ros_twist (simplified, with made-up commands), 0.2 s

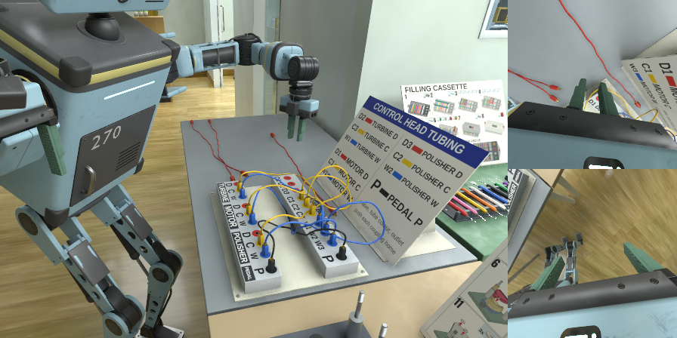R 299 -382 311, 0 0 -100, 0 -100 0, 110. L 478 347 135, -3 -7 -100, 95 -31 0, 23. Base. Camera 707 -600 525, -32 82 -47, 93 37 1

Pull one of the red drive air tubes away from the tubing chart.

right_twist: {linear: {x: 0.000, y: 0.000, z: 0.000}, angular: {x: 0.00, y: 0.00, z: 0.00}}
right_gripper: {position: 0.110}
left_twist: {linear: {x: -0.036, y: 0.116, z: -0.037}, angular: {x: -0.38, y: 0.05, z: 1.22}}
left_gripper: {position: 0.023}
cmd_vel: {linear: {x: 0.000, y: 0.000}, angular: {z: 0.00}}
